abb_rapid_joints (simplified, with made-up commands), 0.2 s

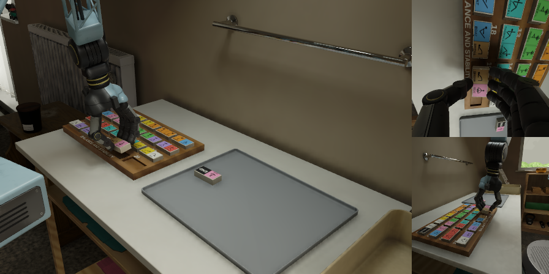R joints -9 40 16 118 -50 26 80, 626 180 830, 15 -11 -98, 96 -23 17, 31, tips 0 -28 176, 30 26 178, 0 26 178, -30 26 178. Torso joints 504. Camera -145 -607 1365, 76 47 -44, 53 -85 1
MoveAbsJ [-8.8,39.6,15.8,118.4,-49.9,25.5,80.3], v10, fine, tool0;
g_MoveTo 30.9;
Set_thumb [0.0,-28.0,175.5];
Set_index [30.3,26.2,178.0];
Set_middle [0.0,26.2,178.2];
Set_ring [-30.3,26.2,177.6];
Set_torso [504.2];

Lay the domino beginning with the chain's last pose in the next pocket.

MoveAbsJ [-9.1,39.7,15.6,118.2,-49.7,25.5,80.9], v10, fine, tool0;
g_MoveTo 16.2;
Set_thumb [0.0,-15.2,171.6];
Set_index [30.3,19.3,176.1];
Set_middle [0.0,19.5,176.7];
Set_ring [-30.3,19.3,175.7];
